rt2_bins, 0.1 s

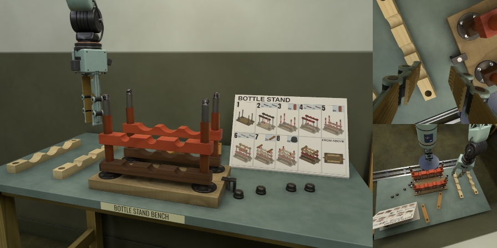R 786 177 199, -2 -1 -100, -53 -85 2, 55. Base. Camera -90 -447 412, 93 28 -23, 29 -96 0

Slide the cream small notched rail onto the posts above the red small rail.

0 134 135 112 128 129 141 175 128 128 128
